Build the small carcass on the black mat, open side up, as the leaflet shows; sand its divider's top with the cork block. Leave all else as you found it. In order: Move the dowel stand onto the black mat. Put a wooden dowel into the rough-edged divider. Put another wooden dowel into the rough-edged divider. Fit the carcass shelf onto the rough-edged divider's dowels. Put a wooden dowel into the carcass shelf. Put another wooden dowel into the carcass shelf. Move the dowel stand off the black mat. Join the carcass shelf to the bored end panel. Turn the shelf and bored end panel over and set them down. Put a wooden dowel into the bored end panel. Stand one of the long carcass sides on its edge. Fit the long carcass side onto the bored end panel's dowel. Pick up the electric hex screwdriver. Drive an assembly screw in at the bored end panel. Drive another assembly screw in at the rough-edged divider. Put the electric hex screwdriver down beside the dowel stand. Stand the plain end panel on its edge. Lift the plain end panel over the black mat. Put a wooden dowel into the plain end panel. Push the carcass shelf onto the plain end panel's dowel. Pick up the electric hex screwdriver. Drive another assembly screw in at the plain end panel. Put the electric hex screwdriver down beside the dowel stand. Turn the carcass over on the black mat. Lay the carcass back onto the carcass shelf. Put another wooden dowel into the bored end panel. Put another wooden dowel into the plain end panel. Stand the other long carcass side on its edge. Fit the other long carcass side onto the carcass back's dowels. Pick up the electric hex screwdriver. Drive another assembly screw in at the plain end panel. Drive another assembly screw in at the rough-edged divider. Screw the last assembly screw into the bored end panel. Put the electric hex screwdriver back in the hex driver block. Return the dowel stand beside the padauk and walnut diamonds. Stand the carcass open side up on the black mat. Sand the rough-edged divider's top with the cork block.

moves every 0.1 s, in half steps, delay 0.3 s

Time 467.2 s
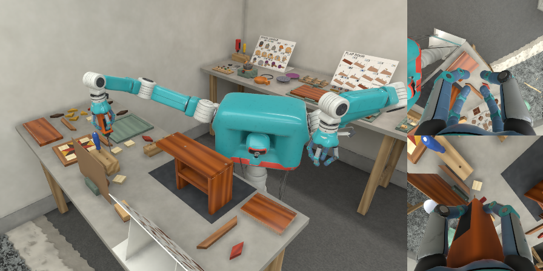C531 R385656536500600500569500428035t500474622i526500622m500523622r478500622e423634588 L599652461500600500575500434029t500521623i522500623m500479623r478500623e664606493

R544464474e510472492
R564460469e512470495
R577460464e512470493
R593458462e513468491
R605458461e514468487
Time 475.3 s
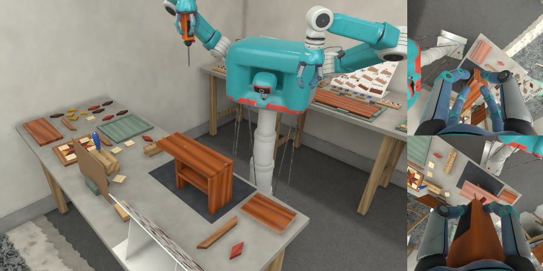C531 R482559557499600500550500413035t500474622i526500622m500523622r478500622e466541618 L587593493500600500556500417029t500521623i522500623m500479623r478500623e657560499

Rm498456459
Rm498456459
R504498509m498456459 B500500500
R495524519500506500500m498456460
R484554529500510500500m498456460
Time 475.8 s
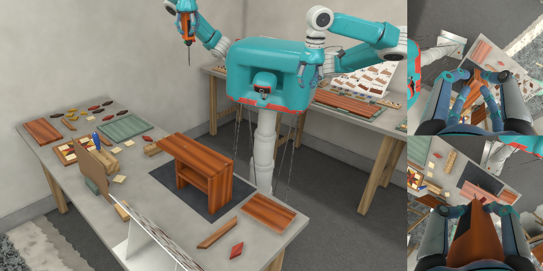C531 R482559557499600500550500413035t500474622i526500622m500523622r478500622e466541618 L587593493500600500556500417029t500521623i522500623m500479623r478500623e657560499

R474580543500516500500m498456459
R473594557500518500500m498456459
R474602561500520500500m498456459e461546577
R472604559500520500500m498456460e468548576
R473604557500520500500m498456460e473554572
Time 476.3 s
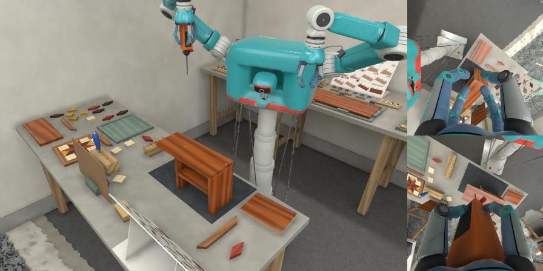C531 R477577565499600500540500408035t500474622i526500622m500523622r478500622e457549630 L587593493500600500556500417029t500521623i522500623m500479623r478500623e657560499

R473602557501520498500m498456460e480554569
R470604558501520498500m498456459
R473602557500520500500m498456459
R473602557500520500500m498456460
R473602557500520500500m498456460
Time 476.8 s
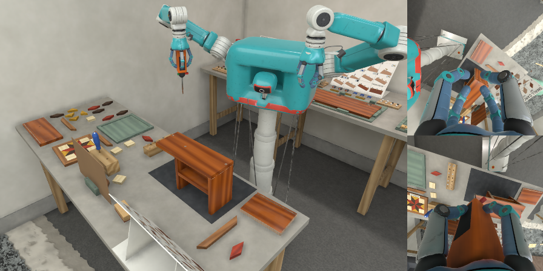C531 R468608581500600500521500402035t500474622i526500622m500523622r478500622e450564651 L587593493500600500556500417029t500521623i522500623m500479623r478500623e657560499

R473604557500520500500m498456459
R473602557500518500500m498456459
R473602557500518500500m498456459
R473602557500520500500m498456460
R471604556500520500500m498456460
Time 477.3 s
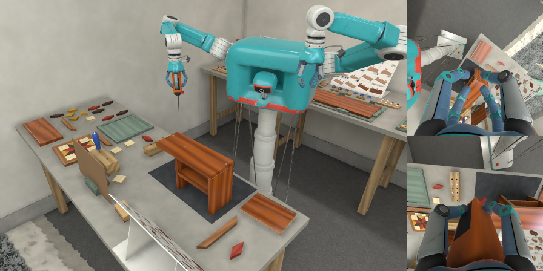C531 R460638596500600500502500400035t500474622i526500622m500523622r478500622e452578668 L587593493500600500556500417029t500521623i522500623m500479623r478500623e657560499

R471604556500520500500m498456459e513518528
R473604557501520502500m498456459e506510516
R473598555499520502500m498456459e499496496
R477584550500516500500m498456460
R482562537500512500500m498456460
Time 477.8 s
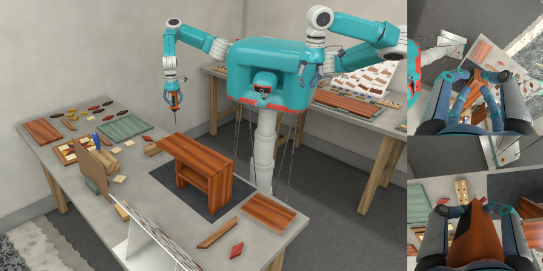C531 R452668611500600500483500401035t500474622i526500622m500523622r478500622e455582677 L587593494500600500556500417029t500521623i522500623m500479623r478500623e657560499

R491532518500508500500m498456459
R498506508m498456459
Rm498456459
R502494501m498456460
Rm498456460
